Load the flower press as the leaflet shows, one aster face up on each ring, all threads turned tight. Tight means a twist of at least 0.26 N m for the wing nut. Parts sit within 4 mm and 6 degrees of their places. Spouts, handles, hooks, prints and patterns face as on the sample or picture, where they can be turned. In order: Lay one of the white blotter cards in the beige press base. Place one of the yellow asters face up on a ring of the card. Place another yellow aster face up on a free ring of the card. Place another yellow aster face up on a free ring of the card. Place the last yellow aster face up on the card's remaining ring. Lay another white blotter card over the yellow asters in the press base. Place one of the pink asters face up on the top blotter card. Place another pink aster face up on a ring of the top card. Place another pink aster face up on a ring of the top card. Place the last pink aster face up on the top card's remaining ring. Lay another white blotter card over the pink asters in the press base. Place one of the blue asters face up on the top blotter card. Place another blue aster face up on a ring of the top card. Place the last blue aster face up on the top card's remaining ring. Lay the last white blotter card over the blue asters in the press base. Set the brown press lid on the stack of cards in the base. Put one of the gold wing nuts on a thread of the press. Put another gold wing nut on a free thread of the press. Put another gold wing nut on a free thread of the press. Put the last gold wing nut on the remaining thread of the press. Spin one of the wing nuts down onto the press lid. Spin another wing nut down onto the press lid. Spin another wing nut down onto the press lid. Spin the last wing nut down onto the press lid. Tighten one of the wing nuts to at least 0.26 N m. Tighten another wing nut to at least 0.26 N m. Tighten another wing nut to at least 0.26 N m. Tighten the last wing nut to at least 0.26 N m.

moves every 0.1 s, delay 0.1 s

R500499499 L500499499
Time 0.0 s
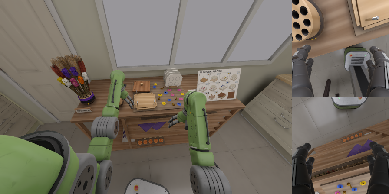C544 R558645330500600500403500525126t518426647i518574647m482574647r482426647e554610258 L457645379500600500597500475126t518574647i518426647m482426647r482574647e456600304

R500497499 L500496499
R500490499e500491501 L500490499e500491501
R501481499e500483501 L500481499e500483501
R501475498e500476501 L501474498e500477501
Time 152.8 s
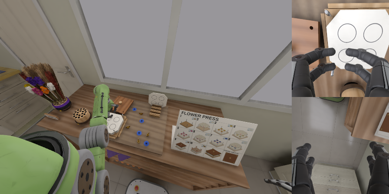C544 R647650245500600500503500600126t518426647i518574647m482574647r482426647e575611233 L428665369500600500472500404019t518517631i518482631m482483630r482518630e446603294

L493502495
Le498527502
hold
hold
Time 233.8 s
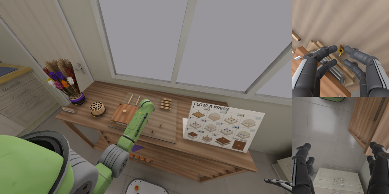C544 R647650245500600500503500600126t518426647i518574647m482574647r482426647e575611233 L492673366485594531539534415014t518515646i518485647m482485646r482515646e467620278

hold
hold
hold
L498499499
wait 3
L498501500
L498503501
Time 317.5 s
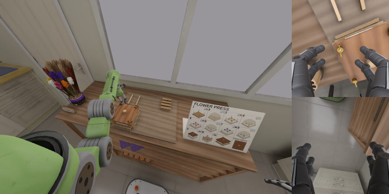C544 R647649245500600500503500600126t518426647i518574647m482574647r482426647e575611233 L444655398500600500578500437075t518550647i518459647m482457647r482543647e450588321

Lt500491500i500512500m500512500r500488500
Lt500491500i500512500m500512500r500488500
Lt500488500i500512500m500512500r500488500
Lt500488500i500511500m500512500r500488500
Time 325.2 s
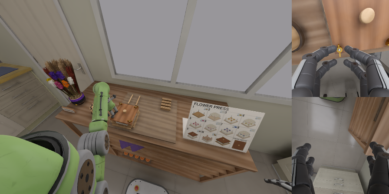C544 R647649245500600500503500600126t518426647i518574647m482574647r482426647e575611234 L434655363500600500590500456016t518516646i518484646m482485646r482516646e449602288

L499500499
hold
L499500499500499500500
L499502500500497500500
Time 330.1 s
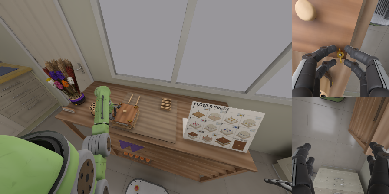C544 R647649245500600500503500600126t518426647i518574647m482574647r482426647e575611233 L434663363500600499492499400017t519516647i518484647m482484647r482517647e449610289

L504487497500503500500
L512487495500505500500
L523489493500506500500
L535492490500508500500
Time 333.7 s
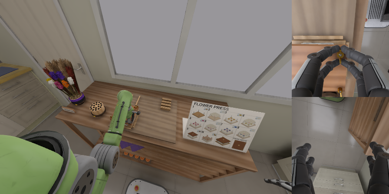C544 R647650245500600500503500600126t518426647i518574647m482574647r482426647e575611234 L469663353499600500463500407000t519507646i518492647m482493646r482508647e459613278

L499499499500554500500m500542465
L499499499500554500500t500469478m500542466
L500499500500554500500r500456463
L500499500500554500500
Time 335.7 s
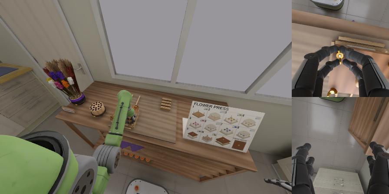C544 R647650245500600500503500600126t518426647i518574647m482574647r482426647e575611234 L469663353500600500401500510001t519504644i518487647m482493646r482514648e459618279

Lt500513502i500495500m500490500r500501499
Lt500507502i500501500m500495501r500499499
L499498498r500499500
L499495498i500503500
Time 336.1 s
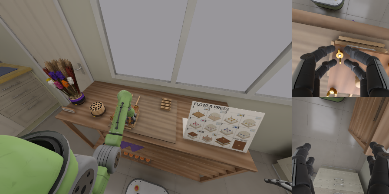C544 R647650245500600500503500600126t518426647i518574647m482574647r482426647e575611233 L469663353500600500400500509020t518516646i518481647m482484646r482517647e459618279

L500492500500498500500
L501489504500494500500
L502487509500487500500
L503490515500479500500
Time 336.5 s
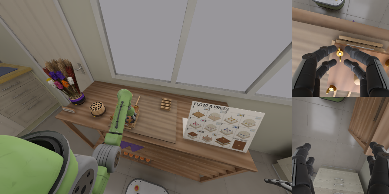C544 R647649245500600500503500600126t518426647i518574647m482574647r482426647e575611234 L470660354500600500400500506017t518516646i518484647m482484646r482516647e459617280

L505495520500471500500
L506500524500464500500
L506502527501460500500
L506502528501460500500
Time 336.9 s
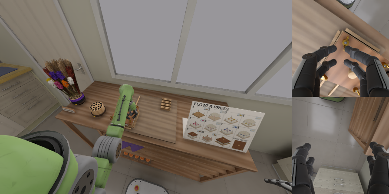C544 R647649245500600500503500600126t518426647i518574647m482574647r482426647e575611234 L472658362500600499405500467017t518516646i518484647m482484646r482516647e461611288

L507500527501460500500
L507498527501460500500
L507496528501459500500
L507494528501460500500
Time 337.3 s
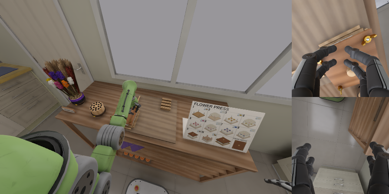C544 R647649245500600500503500600126t518426647i518574647m482574647r482426647e575611233 L475658372500600499433499426017t518516646i518484647m482484646r482516647e463605298

L507494526501462500500
L506494523501465500500
L505495519501471500500
L503496513502480500500
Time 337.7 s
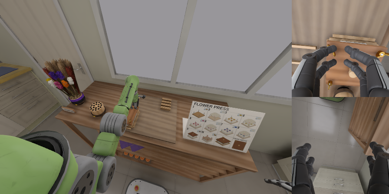C544 R647649245500600500503500600126t518426647i518574647m482574647r482426647e575611233 L478656384499600499489499401017t518516646i518484647m482484646r482516647e465598309

L501497507501489499500
L499498502501495499500
hold
hold
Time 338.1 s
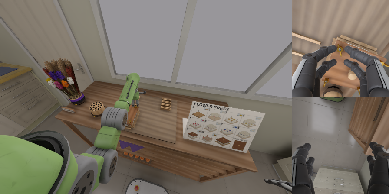C544 R647649245500600500503500600126t518426647i518574647m482574647r482426647e575611233 L479655389500600500509500400017t518516646i518484647m482484646r482516647e466595312

hold
L500501499500497500500
L500503499500492500500
L500507500500488500500
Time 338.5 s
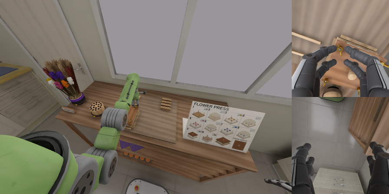C544 R647649245500600500503500600126t518426647i518574647m482574647r482426647e575611233 L479655389500600500511500401017t518516646i518484647m482484646r482516647e466595312

L499510500500485500500
L499512500500486500500
L499513500500489500500
L500511499500494500500
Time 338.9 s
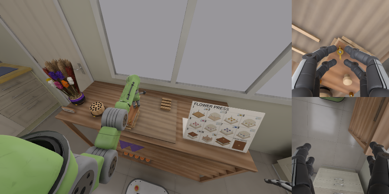C544 R647649245500600500503500600126t518426647i518574647m482574647r482426647e575611233 L479659389500600500530500404017t518516646i518484647m482484646r482516647e466596313

L500507499t500497500i500503500m500502500r500496500
L499502499t501495500i500505500m500504500r500494500
L499500499i500505500m500504500
Lt500495500i500505500m500505500r500494500
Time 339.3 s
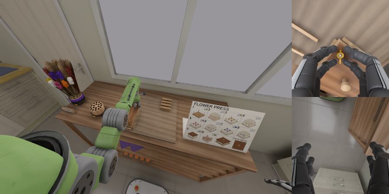C544 R647649245500600500503500600126t518426647i518574647m482574647r482426647e575611233 L479663389500600500535500406012t518514647i518486647m482485646r482514647e466597313

Lt500495500i500505500m500505500r500494500
Lt500495500i500505500m500505500r500494500
Lt500495500i500506500m500505500
Lt500501500i500501499m500502500r500499499
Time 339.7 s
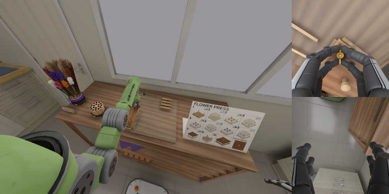C544 R647649245500600500503500600126t518426647i518574647m482574647r482426647e575611233 L479663389500600500535500406001t519508647i518491647m482491647r482508648e466597313

Lt500488494i500520490m500518491r500480489
Lt500475485i500536476m500534477r500463475
L499499499500503500500t500467477i500545463m500544464r500454462
L499499499500519500500
L499499499500537500500
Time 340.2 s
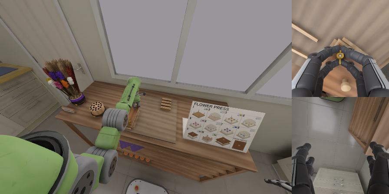C544 R647649245500600500503500600126t518426647i518574647m482574647r482426647e575611233 L479663389500600500533500406000t519506646i518493646m482493646r482506646e466597313

L499499499500546500500m500542466r500456464
L499499499500547500500
L499499500500548500500
L499499500500548500500
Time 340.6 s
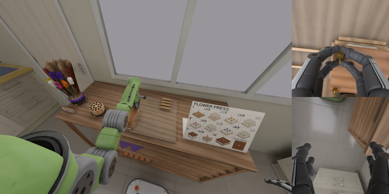C544 R647649245500600500503500600126t518426647i518574647m482574647r482426647e575611233 L479663389499600500476500403000t519506646i518493646m482493646r482506646e466600313

L499499500500548500500
L499499500500548500500
L499499500500548500500
L500499500500548500500
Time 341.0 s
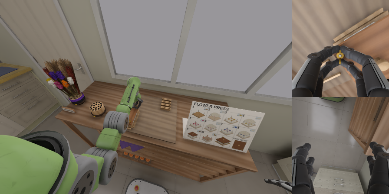C544 R647649245500600500503500600126t518426647i518574647m482574647r482426647e575611233 L479663389499600500420499440000t519506646i518493646m482493646r482506646e466603313

L500499500500548500500
L500499500500545500500
L500499500500529499500
Lt500471479m500540467r500455463
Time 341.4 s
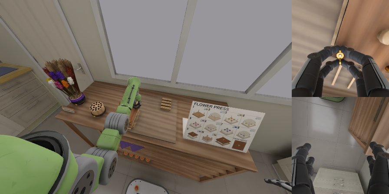C544 R647649245500600500503500600126t518426647i518574647m482574647r482426647e575611233 L479663389499600500400499502000t519504645i518492646m482495645r482507647e466605313

L500499500500503500500t499473481m500538469r500453462
hold
L500499500500504500500
L500499500500513500500
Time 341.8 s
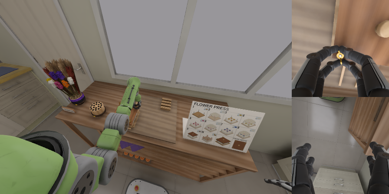C544 R647649245500600500503500600126t518426647i518574647m482574647r482426647e575611233 L479663389499600500401499512000t518503645i518490647m482496645r482509647e466606313

L500499500500522500500
L500499500500519500500t500475482i500548462m500536470r500451461
hold
Lt501481485
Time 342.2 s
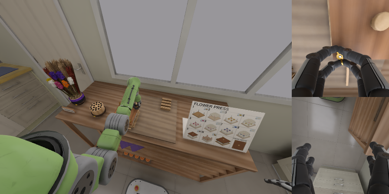C544 R647649245500600500503500600126t518426647i518574647m482574647r482426647e575611234 L479663389499600500405499531000t518498643i518490647m482498644r482512647e466607313

Lt500479483m500534473
L501499502500499499500t500479484m500533473
L501499502500487499500r500449460
L502499502500476499500t500484489i500540474m500527481r500459473
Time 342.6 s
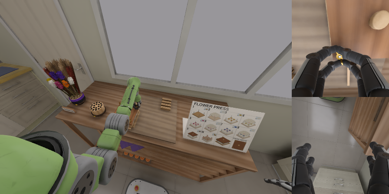C544 R647649245500600500503500600126t518426647i518574647m482574647r482426647e575611234 L479663389499600500405499532000t519497641i518489647m482498644r482511647e466607314

L502499502501479499500t500494497i500515494m500511495r500485494
Lt499499499i500499500m500502499r500503501
Lt499500499i500498500m500502499r500504501
L500500502500499500500t499500499i500497500m500501499r500504501
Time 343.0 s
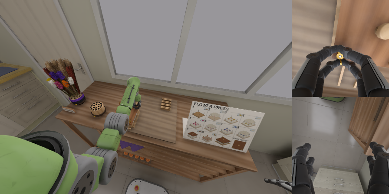C544 R647649245500600500503500600126t518426647i518574647m482574647r482426647e575611234 L479663389500600500400500509000t521500643i518490647m482495646r482510647e466605314

Lt499499499i500497500m500500499r500503500
Lt499504500i500494500m500495499r500505500
Lt497511502m500491500r500504499
Lt497514503i500498499m500490500
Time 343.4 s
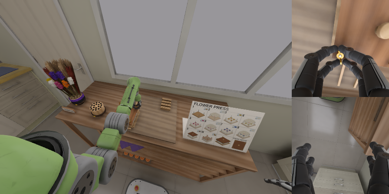C544 R647650245500600500503500600126t518426647i518574647m482574647r482426647e575611234 L479663389499600500400499509001t521503643i518486647m482493646r482514648e466605314

Lt498513503m500494501r500501499
L499499498t500505502
L499496498t500500501r500499500
L499493498
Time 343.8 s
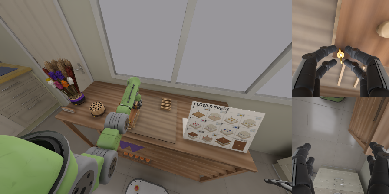C544 R647649245500600500503500600126t518426647i518574647m482574647r482426647e575611233 L479663389500600500400500508018t518518646i518484646m482484646r482517647e466605313

L499491499500497500500t500499500
L497491500500494500500
L492492501500489500500
L485493503500482500500
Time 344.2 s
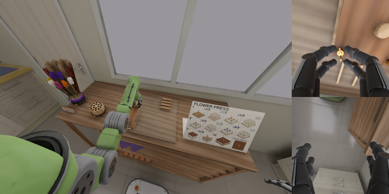C544 R647649245500600500503500600126t518426647i518574647m482574647r482426647e575611233 L479660389499600500400499504016t518516647i518484646m482484646r482516647e466603313

L476494505500474500500
L469495507500468500500
L462495509500465500500
L459496510501464500500
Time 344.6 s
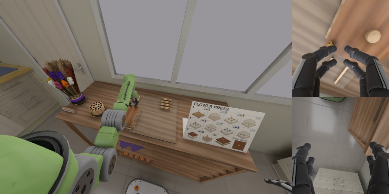C544 R647650245500600500503500600126t518426647i518574647m482574647r482426647e575611233 L470658391499600499404499470016t518516647i518484646m482484646r482516647e462600315

L458496510501464500500
L460496509501466500500
L464495509500469500500
L470497507500474500500
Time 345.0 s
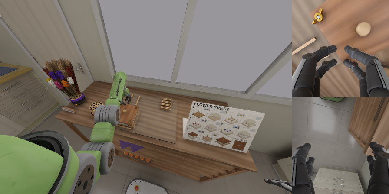C544 R647649245500600500503500600126t518426647i518574647m482574647r482426647e575611233 L454656396500600500431500427016t518516647i518484646m482484646r482516647e455595318

L478497505500481501500
L486498502501488501500
L494498500
Le499518502
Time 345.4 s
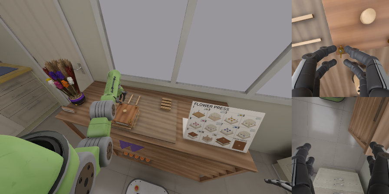C544 R647649245500600500503500600126t518426647i518574647m482574647r482426647e575611233 L444655398500600499455499411016t518516647i518484646m482484646r482516647e451592321

L500499499500500500500
hold
hold
hold
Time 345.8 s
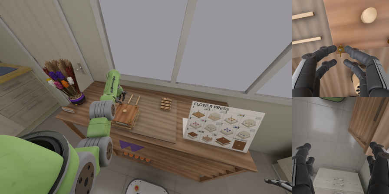C544 R647649245500600500503500600126t518426647i518574647m482574647r482426647e575611233 L444655399499600500457500410016t518516647i518484646m482484646r482516647e450592322

hold
hold
L500499499
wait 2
L500501499
L500503499
L499507498500501499500
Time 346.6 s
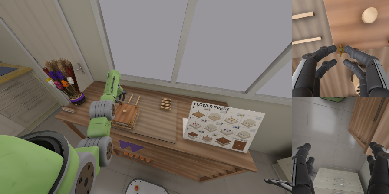C544 R647649245500600500503500600126t518426647i518574647m482574647r482426647e575611233 L444656399499600500456500410016t518516647i518484646m482484646r482516647e450592322

L499511498
L499513498
L500512498
L500509498
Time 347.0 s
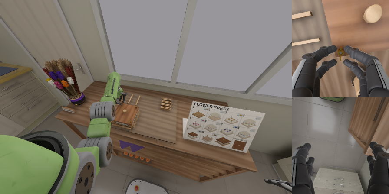C544 R647649245500600500503500600126t518426647i518574647m482574647r482426647e575611233 L444660399500600500456500410016t518516647i518484646m482484646r482516647e450594322

L500506498t500497500i500502500m500502500r500496499
Lt500495500i500504500m500504500r500494499
Lt500495500i500504500r500494500
L499499499t500495500i500504500m500504500r500495500
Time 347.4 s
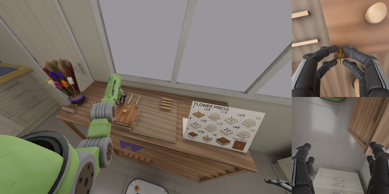C544 R647649245500600500503500600126t518426647i518574647m482574647r482426647e575611233 L444663398500600500456500410011t518512647i518486646m482486646r482512646e450595321

Lt500495500i500505500m500504500r500496500
Lt500495500m500504500r500495500
Lt500499500i500505500m500504500r500499500
Li500505500m500504500
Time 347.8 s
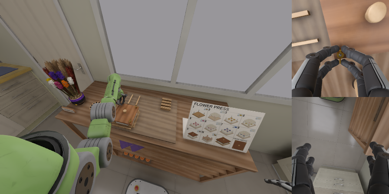C544 R647649245500600500503500600126t518426647i518574647m482574647r482426647e575611233 L444663398500600500456500410002t518508647i518490647m482490646r482508647e450595322

Lt500493497i500508497m500508497r500490496
Lt500479489i500525485m500525486r500471484
Lt500468479i500539470m500538471r500458468
Lt500466476i500543465m500542466r500455463
L500499499500502500500i500542465
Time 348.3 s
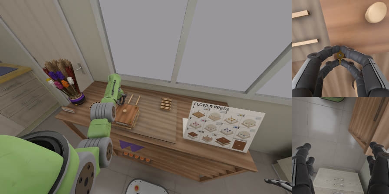C544 R647649245500600500503500600126t518426647i518574647m482574647r482426647e575611233 L444663398500600500456500410000t518506646i518493646m482493645r482506646e450595321

L500499500500513500500t500468477r500457464
L500499500501525500500
L500499500501531500500t500470478m500540468
L500499500500531500500t500472480i500545464m500537470
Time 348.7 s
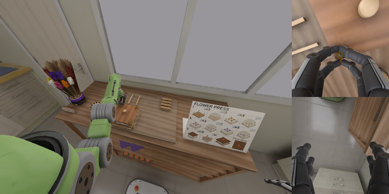C544 R647649245500600500503500600126t518426647i518574647m482574647r482426647e575611233 L444663398500600500437500422000t518502645i518490646m482497644r482510647e450596322

L499499500500521500500t500474482m500534472
Lt500478485m500534472r500450462
Lt500478484m500532474
hold
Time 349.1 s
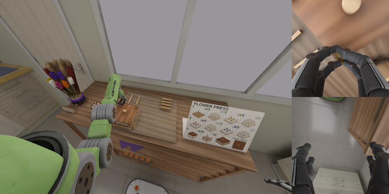C544 R647650245500600500503500600126t518426647i518574647m482574647r482426647e575611234 L444663398500600499422500438000t519496642i518489647m482498644r482512647e450598322

L500499502501499500500i500547463r500450461
L500499502501486500500i500547463
L500499502501474500500t500483488i500538475m500526481r500459474
L499499502501479500500t500494496i500515494m500511494r500485494
L499499502501490500500t499499499i500499500m500502499r500503501
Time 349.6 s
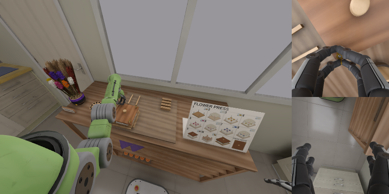C544 R647649245500600500503500600126t518426647i518574647m482574647r482426647e575611234 L444663398500600499435500424000t520498642i518489647m482496645r482509647e450597322

Lt499499499i500498500m500502499r500504501e499507502
Lt499500499i500496500m500501499r500504500e499508502
L498500501500500500500t499499499i500496500m500500499r500503500
Lt499504499i500494500m500495499r500506499
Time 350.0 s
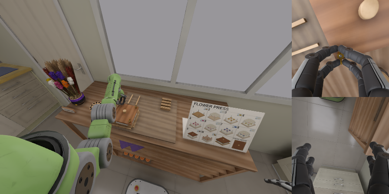C544 R647650245500600500503500600126t518426647i518574647m482574647r482426647e575611234 L444663398500600500441500419000t520502644i518488647m482494645r482513648e450597322

Lt498511502m500491501r500505500
Lt498514503i500498500m500491502r500502500
Lt498514503
Lt499505502i500501500
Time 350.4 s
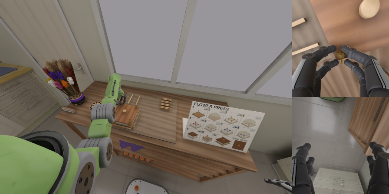C544 R647649245500600500503500600126t518426647i518574647m482574647r482426647e575611233 L444663399500600500441500419013t519512645i518483647m482487646r482517647e450597322

L500496498
L500492498t501498500
L502486498
L505481497t500502500i500498500m500497500r500502500
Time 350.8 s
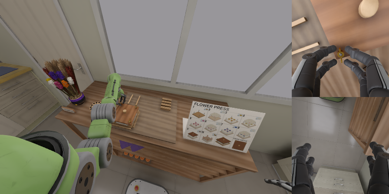C544 R647649245500600500503500600126t518426647i518574647m482574647r482426647e575611233 L444661398500600500441500419017t518517647i518483647m482485647r482517647e450597321

L512474496t500508500i500492500m500491500r500508500
L518471494t500513500i500487500m500486500r500513500
L522471493t500516500i500483500m500483500r500517500
L521476492t500514500i500485500m500484500r500515500
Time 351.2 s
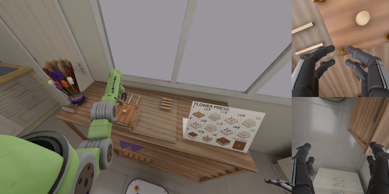C544 R647649245500600500503500600126t518426647i518574647m482574647r482426647e575611233 L448652397500600500441500419030t518524647i518477647m482478647r482523647e453592320

L517483494t500509500
L511490496
L504495498m500498500
hold
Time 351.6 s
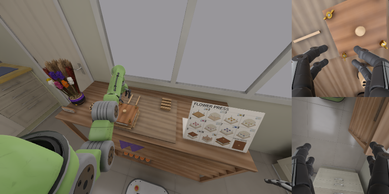C544 R647650245500600500503500600126t518426647i518574647m482574647r482426647e575611233 L455644395500600500441500419058t518537647i518463647m482463647r482537647e455589318

hold
hold
hold
hold
